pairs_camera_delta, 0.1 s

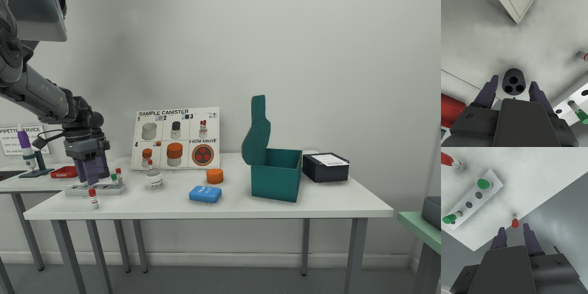R -401 96 629, 6 96 26, 85 9 -53, 38. L -521 90 910, 6 97 25, 34 22 -91, 67. Base. Camera 330, -6 -97 -25

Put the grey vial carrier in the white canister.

L: position x=+0 y=+0 z=+0 grip=-23
